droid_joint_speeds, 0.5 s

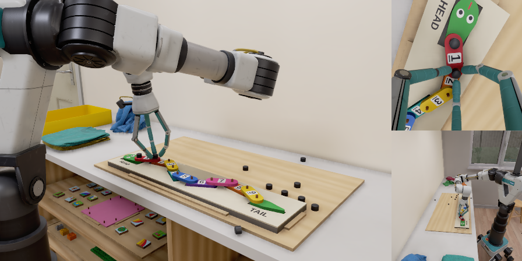R joints 66 53 -69 122 -114 98 -80, 431 -183 58, 15 -8 -99, 80 -58 17, 21, tips 0 -17 200, 14 8 200, -16 8 200. Torso joints 339. Base. Camera -555 -499 409, 95 18 -26, 17 -98 -2

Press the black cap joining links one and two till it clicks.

[0.00, 0.05, 0.08, -0.34, 0.32, -0.06, -0.35, 0.81, 0.000, -0.005, 0.000, 0.004, 0.003, -0.002, -0.003, 0.002, 0.000, 0.000, 0.000, 0.000, 0.000]
